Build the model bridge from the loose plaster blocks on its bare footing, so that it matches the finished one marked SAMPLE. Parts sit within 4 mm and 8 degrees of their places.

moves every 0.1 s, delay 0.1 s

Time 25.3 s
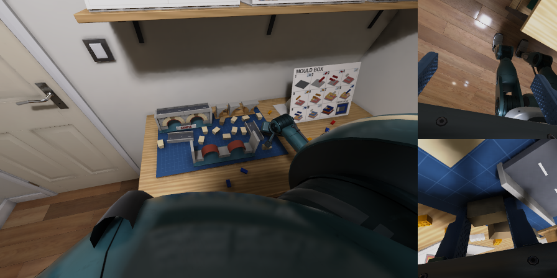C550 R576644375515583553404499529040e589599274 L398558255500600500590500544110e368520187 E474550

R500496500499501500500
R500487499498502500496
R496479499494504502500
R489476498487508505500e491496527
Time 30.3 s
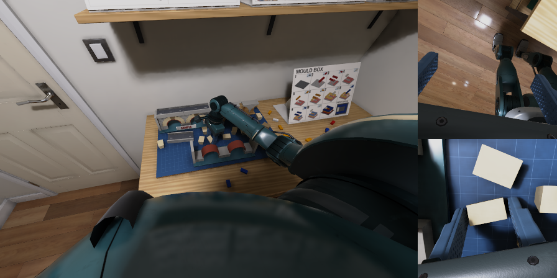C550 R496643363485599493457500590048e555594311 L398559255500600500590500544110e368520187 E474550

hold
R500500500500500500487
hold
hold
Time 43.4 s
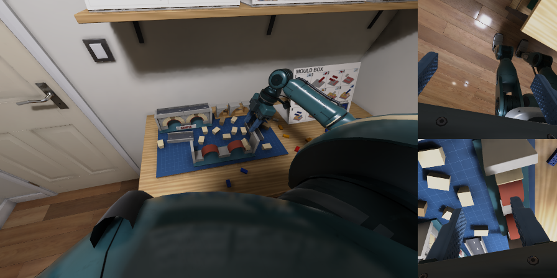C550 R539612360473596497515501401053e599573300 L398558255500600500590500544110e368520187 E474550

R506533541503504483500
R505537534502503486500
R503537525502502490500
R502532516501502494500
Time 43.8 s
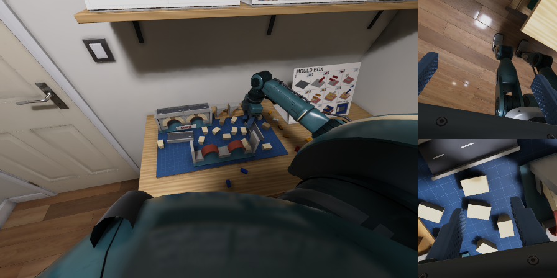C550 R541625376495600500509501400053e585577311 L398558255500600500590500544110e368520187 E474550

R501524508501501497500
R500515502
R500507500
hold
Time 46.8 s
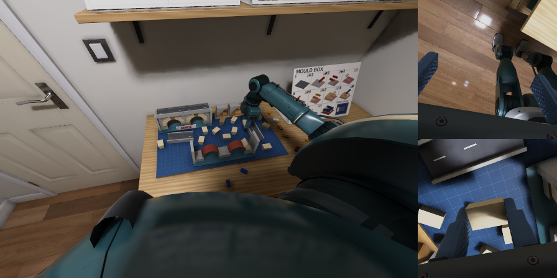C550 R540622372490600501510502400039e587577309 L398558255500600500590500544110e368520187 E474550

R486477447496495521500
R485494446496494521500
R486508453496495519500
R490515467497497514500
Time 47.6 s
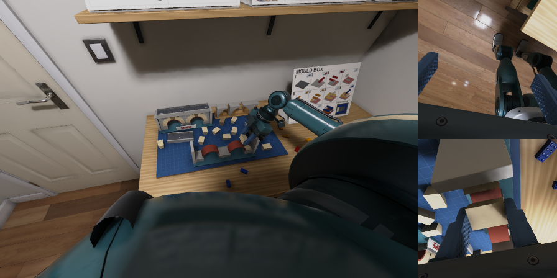C550 R533623347456590493518501402039e602578290 L398559255500600500590500544110e368520187 E474550

hold
R500505500500500499500
R500509500500500498500
R499510500
R499508500501501499500
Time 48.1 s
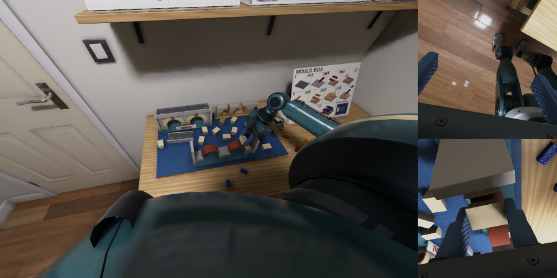C550 R533625347458590493518501402039e601578291 L398559255500600500590500544110e368520187 E474550

R500506500
R500504500500500500500
hold
hold
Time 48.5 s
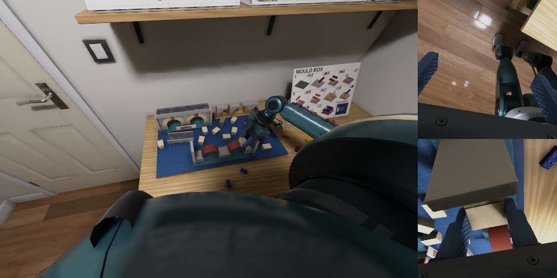C550 R533628347458591494518501402039e601580290 L398559255500600500590500544110e368520187 E474550

hold
R500500500500500500514
hold
hold
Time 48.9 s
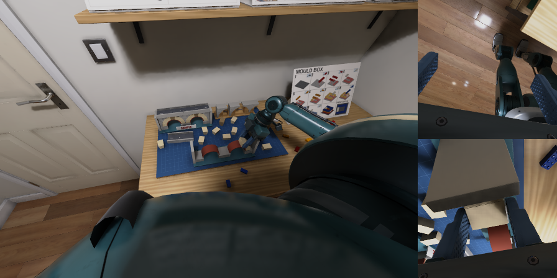C550 R533628347458591493518501402048e601580290 L398559255500600500590500544110e368520187 E474550

hold
R500495500
R500486500
R500473501500502502500
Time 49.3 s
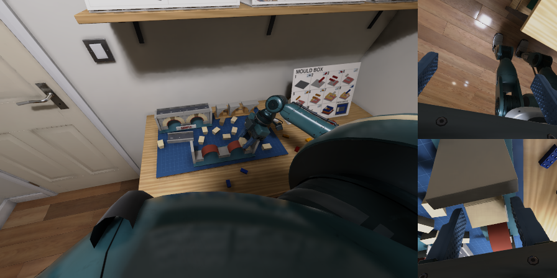C550 R533625347458591493518501402053e601579291 L398559255500600500590500544110e368520187 E474550

R500461503499505505500
R500457511499508507500
R499458525499510509500
R499469539499512512500
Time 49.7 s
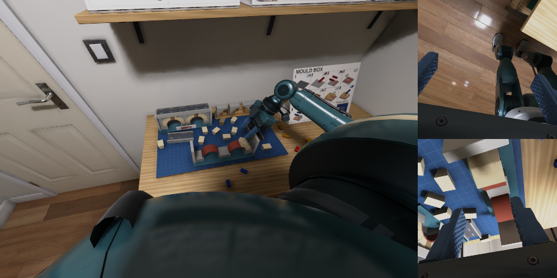C550 R533608352449586498507501400053e603575293 L398559255500600500590500544110e368520187 E474550

R499484550500513513500
R499505550500513513500
R499523545501513513500
R499539533502512512500
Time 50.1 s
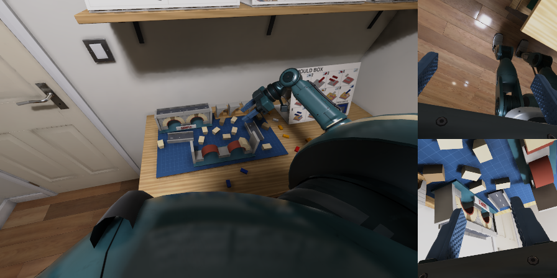C550 R532608372434574508488500401053e595580298 L398559255500600500590500544110e368520187 E474550

R499548521503512511500
R500550511503511509500
R500545506502509507500
R500536503502506505500
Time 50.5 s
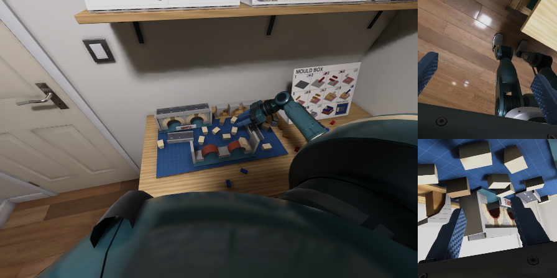C550 R532625378427565520474500403053e590589295 L398559255500600500590500544110e368520187 E474550

R500526501501504503500
R500515500501502502500
hold
hold
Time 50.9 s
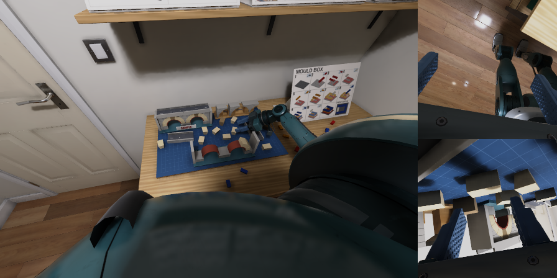C550 R532635379425561524469501405053e586594292 L398559255500600500590500544110e368520187 E474550

hold
R498506500
R496512501
R495515502
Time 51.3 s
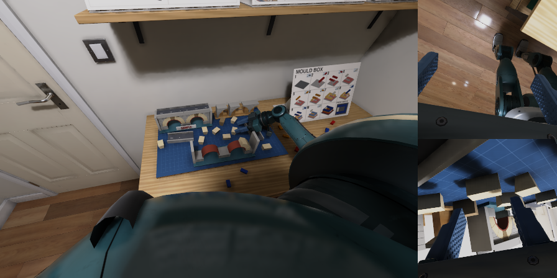C550 R532637379425561524470501405053e585594292 L398559255500600500590500544110e368520187 E474550

R495514502
R495512501
R497509501
R498506501
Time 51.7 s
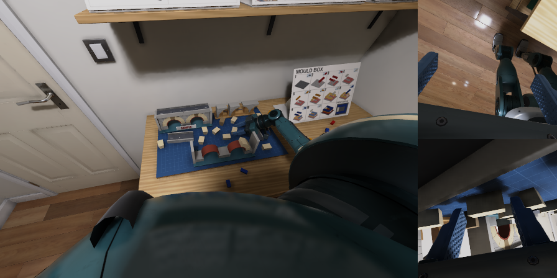C550 R530643380425561524470501405053e582596293 L398559255500600500590500544110e368520187 E474550

R499504501
hold
hold
hold
R500500500499500500482
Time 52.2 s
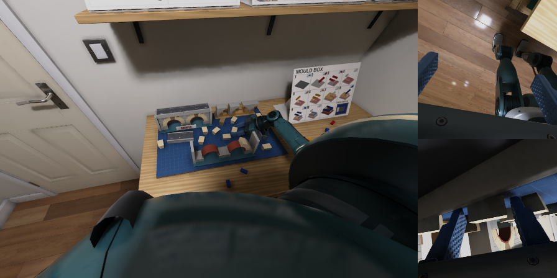C550 R529644380425561524470501405053e581597293 L398559255500600500590500544110e368520187 E474550

hold
R500500500500500500500
hold
hold
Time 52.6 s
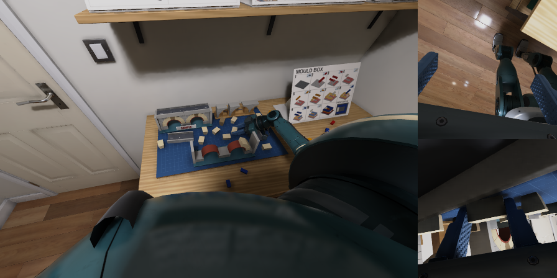C550 R529644380425561524470500405039e581596293 L398559255500600500590500544110e368520187 E474550

hold
R500496500500499499500
R500488500500497499500
R499483499500491497500
R499485497499483494500
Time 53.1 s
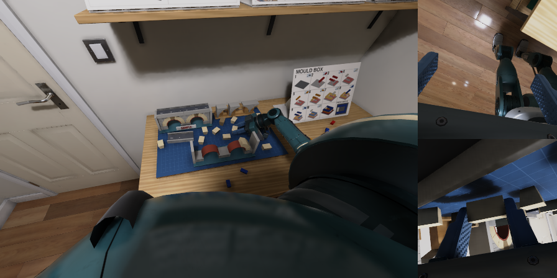C550 R529640380425562522473501404039e582596294 L398559255500600500590500544110e368520187 E474550

R499487496499477491500
R498488494499473490500
R497490492500472489500
R496491490501471489500
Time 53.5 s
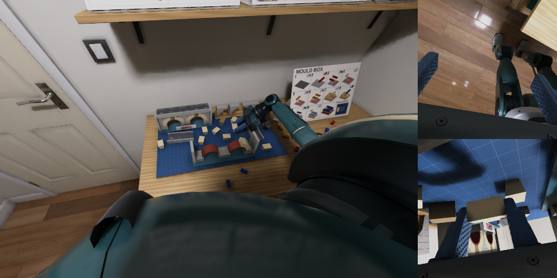C550 R528635377433574492513501401039e578587308 L398559255500600500590500544110e368520187 E474550

R495492490503471490500
R494492490504471491500
R494493489505472491500
R494494489506472491500
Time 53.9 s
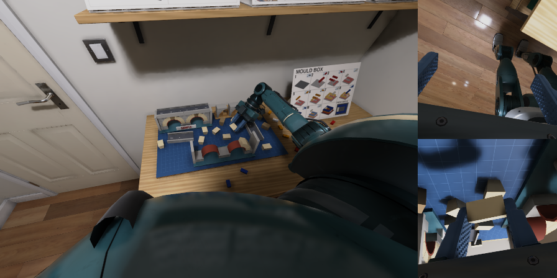C550 R525631373453583471554501416039e572581316 L398559255500600500590500544110e368520187 E474550

R494495488507472492500
R493495488507472492500
R493495488508471493500
R493496488509471495500
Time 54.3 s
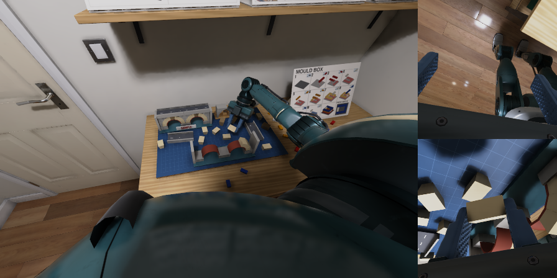C550 R522629367477591466584501446039e569580318 L398559255500600500590500544110e368520187 E474550

R493496488509472496500
R493497487509472497500
R493497487510472498500
R494497487510472498500
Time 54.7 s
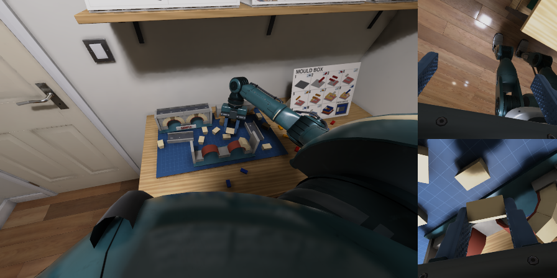C550 R520628363493596473598502480039e569579318 L398559255500600500590500544110e368520187 E474550

R494497488510472499500
R493499487510472501500e513496497
R494499487510471503500
R494498487509471504500
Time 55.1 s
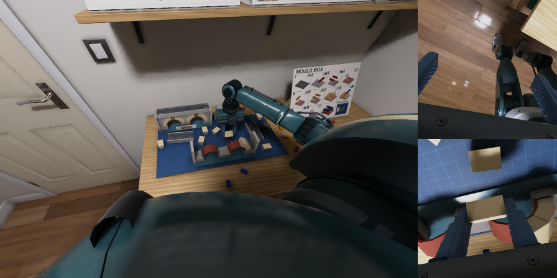C550 R517626357502600490596501528039e576578316 L398559255500600500590500544110e368520187 E474550

R493499488509472504500
R493500488509472505500
R494500488508472507500
R495501488508472507500
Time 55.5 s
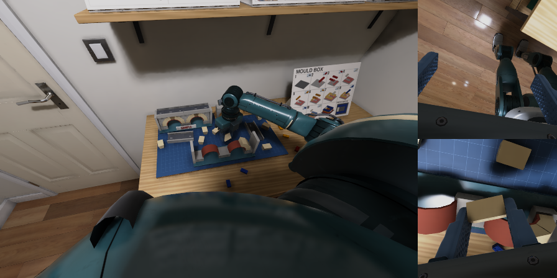C550 R514626352497600503579501561039e580577314 L398558255500600500590500544110e368520187 E474550

R494501488507472508500
R494501488506472509500
R494502489505471510500
R494503490504471510500
